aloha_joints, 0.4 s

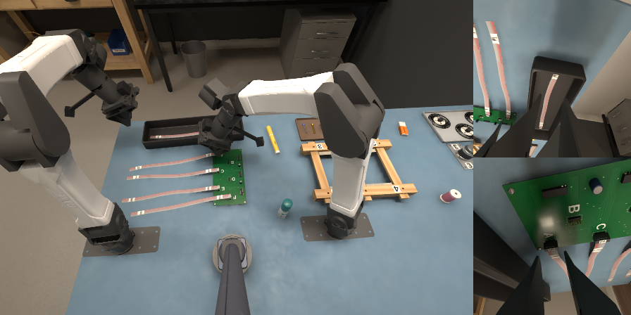R joints 47 21 100 36 71 -40, 321 28 40, 0 50 -87, -100 -2 -2, 30. L joints -4 12 90 75 69 -90, 398 306 119, 6 -36 -93, 100 7 4, 27. Camera -91 -5 632, 54 -4 -84, -7 -100 0
[-0.078, 0.213, 1.579, 1.314, 1.203, -1.578, 0.36, 0.829, 0.359, 1.752, 0.630, 1.233, -0.694, 0.40]

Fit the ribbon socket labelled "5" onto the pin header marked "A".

[-0.078, 0.213, 1.579, 1.314, 1.203, -1.578, 0.36, 0.728, 0.194, 1.763, 0.759, 1.202, -0.767, 0.40]
